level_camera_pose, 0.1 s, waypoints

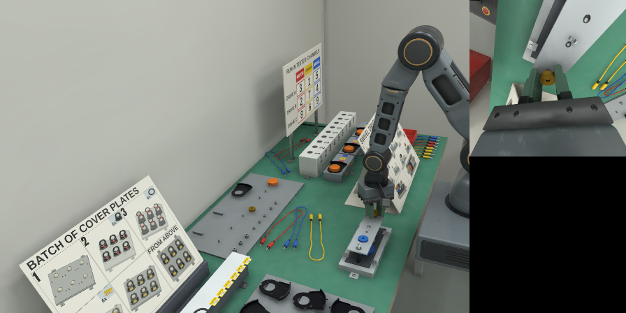R 359 787 1125, 0 100 -1, -99 0 -15, 25. Base. Camera 878, -5 44 90, 99 11 0
R590697531500600499401500485025 B500500500

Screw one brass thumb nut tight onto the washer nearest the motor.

R590697531500600499424500565013
